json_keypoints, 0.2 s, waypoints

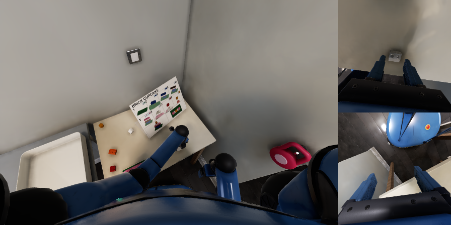R 215 -224 169, 0 0 -100, 0 100 0, 94. L 418 -92 47, 0 0 -100, 40 -92 0, 46. Base. Camera 102 -4 904, 58 -3 -82, -6 -100 0
{"right": {"points": [215.5, -224.2, 288.9, 215.4, -281.3, 168.9, 215.4, -167.3, 168.8]}, "left": {"points": [417.7, -91.7, 167.5, 431.2, -121.7, 47.5, 404.8, -61.6, 47.4]}, "base": [0.0, 0.0, 0.000]}

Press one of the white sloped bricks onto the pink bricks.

{"right": {"points": [215.7, -224.4, 288.7, 215.7, -281.4, 168.8, 215.7, -167.4, 168.7]}, "left": {"points": [418.8, -90.7, 162.2, 432.4, -120.8, 42.3, 405.9, -60.8, 42.1]}, "base": [0.1, 0.0, 0.000]}
